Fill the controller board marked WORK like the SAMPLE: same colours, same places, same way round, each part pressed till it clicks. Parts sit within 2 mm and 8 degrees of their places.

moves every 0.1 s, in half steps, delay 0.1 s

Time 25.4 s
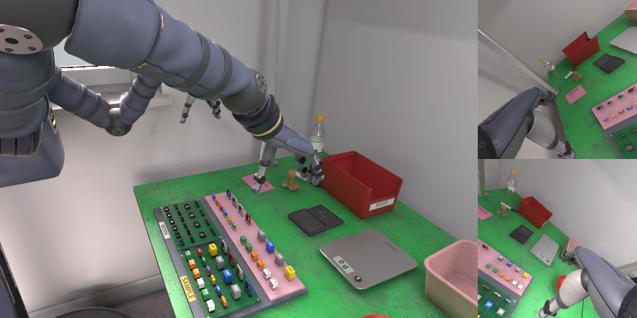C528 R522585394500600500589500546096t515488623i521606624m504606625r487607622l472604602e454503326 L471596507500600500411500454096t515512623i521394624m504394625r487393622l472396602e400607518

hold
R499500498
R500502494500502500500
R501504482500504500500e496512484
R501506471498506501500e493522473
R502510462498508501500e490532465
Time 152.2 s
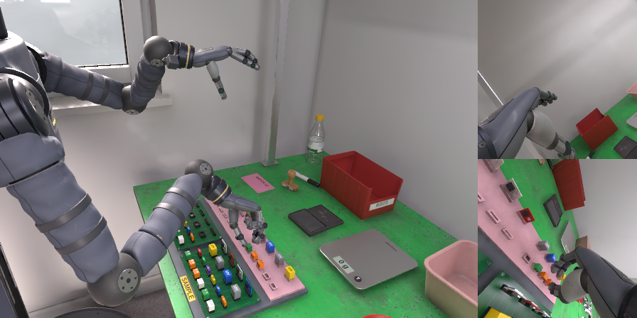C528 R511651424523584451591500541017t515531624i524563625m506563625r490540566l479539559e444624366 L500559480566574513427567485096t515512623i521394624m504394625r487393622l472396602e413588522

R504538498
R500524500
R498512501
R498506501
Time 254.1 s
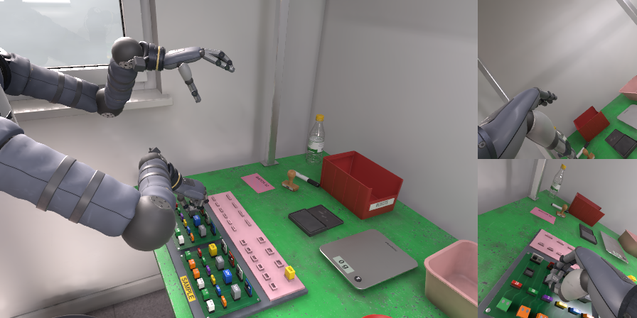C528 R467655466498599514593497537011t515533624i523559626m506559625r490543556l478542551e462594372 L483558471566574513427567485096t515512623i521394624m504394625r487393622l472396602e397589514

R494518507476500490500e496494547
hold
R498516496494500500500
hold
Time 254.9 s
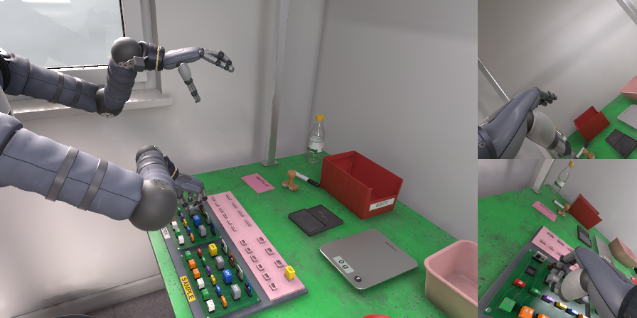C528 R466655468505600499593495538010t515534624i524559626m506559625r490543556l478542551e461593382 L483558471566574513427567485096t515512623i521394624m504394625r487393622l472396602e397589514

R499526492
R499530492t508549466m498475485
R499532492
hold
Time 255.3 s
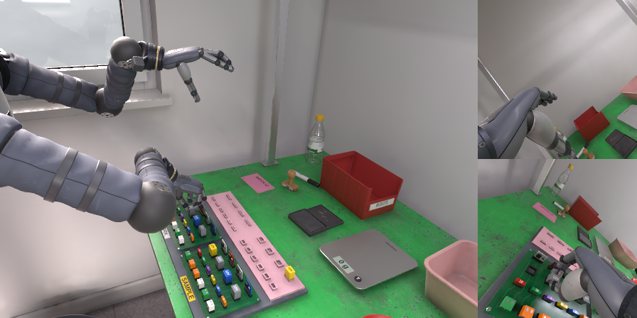C528 R466656468506600501592494539009t515535623i523559625m507559625r490543556l478542551e461593381 L483558471566574513427567485096t515512623i521394624m504394625r487393622l472396602e397588514

hold
R500534489
R502538488496500506500
R502542488
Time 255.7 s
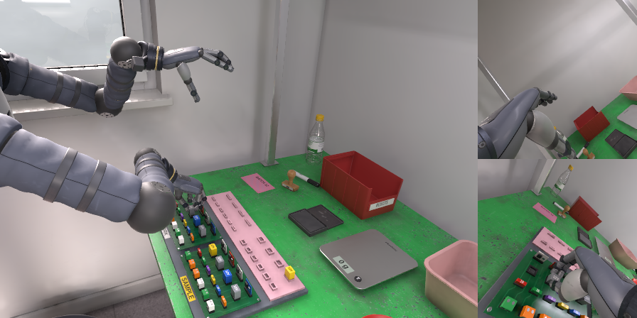C528 R466656468507600501592494539009t515535623i523559625m506559624r490543556l478542551e461594381 L483558471566574513427567485096t515512623i521394624m504394625r487393622l472396602e397589514

R500540489
hold
hold
hold
hold
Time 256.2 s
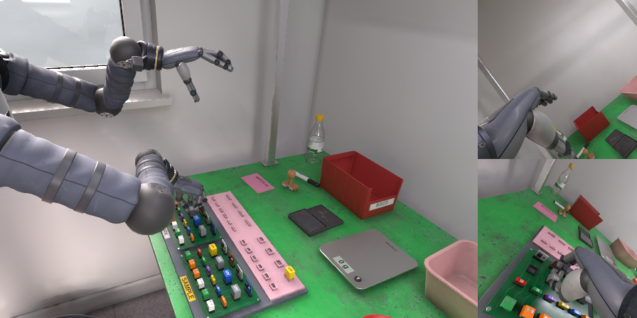C528 R466657468505600501592495539009t515536623i523559625m505559625r490543556l478542551e461594380 L483558471566574513427567485096t515512623i521394624m504394625r487393622l472396602e397589514

R500520496t504528488i498485494m500486494
R500502500t499500500i500499500m500499500
R500498500t500498500i500501500m500501500
R500496500t500498500i500503500m499502500
R497480499t500498499i500503499m500503499
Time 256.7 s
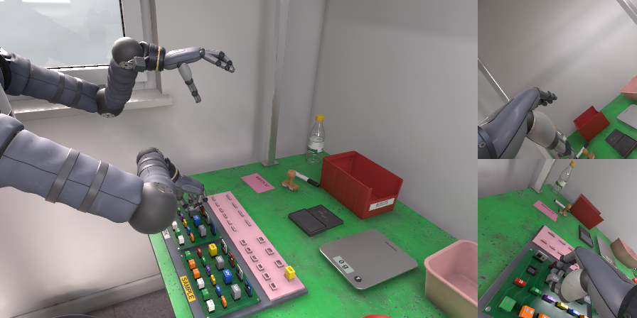C528 R466656468504600499592497539013t514533624i523560626m506560625r490543556l478542551e461594381 L484559471566574513427567485096t515512623i521394624m504394625r487393622l472396602e397589514

R503464497e513480499
R521464483i500501500r500500501e518474482
R541472464t500499501m500500501r500500503l500498504e520474459
R561484444r500498506l500499503e519476436
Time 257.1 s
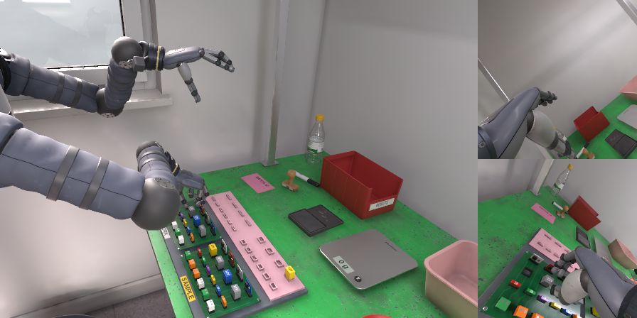C528 R468651466504600499592497539018t514531623i523563625m506563624r490543557l478542551e463590379 L483558471566574513427567485096t515512623i521394624m504394625r487393622l472396602e397589514

R576494432i501500500r500499503l501497504e516476424
R581500428r500497504l501498503e512476419
R582500427502498499500m501500500r500498504l501499503e508474421
R582500427
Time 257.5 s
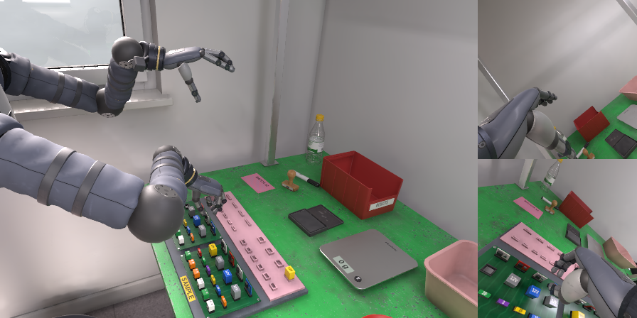C528 R483649453504600499592497539018t514530624i524563625m506563625r490541562l479538556e467585364 L484558471566574513427567485096t515512623i521394624m504394625r487393622l472396602e397588514

R582500427501498502500l500500502
R582500425r500501501
R582500427l500500501e496474443
R581500428502498499500l500501501e495474452
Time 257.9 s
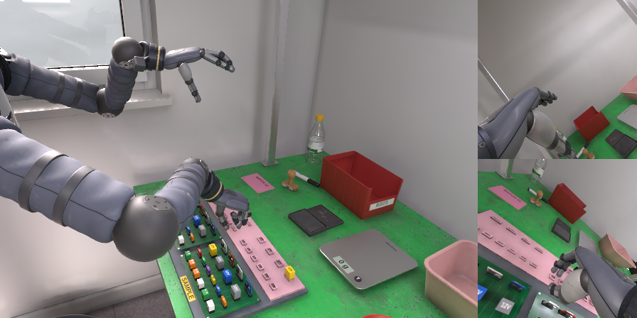C528 R501649437503600500592497540018t514530624i524563625m507563625r490540565l479538559e467580349 L484559471566574513427567485096t515512623i521394624m504394625r487393622l472396602e397589514

R581500428e495474457
R582500427
R582500427
R578502431
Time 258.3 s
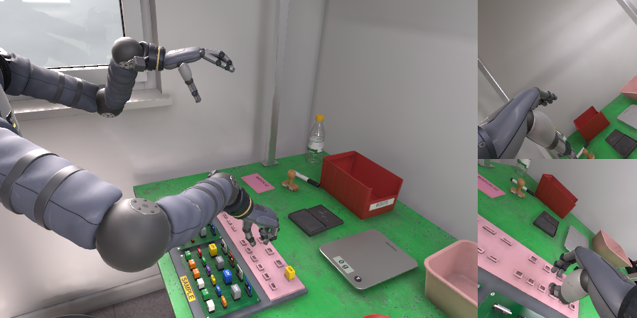C528 R518649422503600501591497541018t514530624i524563625m507563625r490540566l478539560e466575340 L484559471566574513427567485096t515512623i521394624m504394625r487393622l472396602e397589514

R571506436502498499500
R554518452
R535530468
R514532488
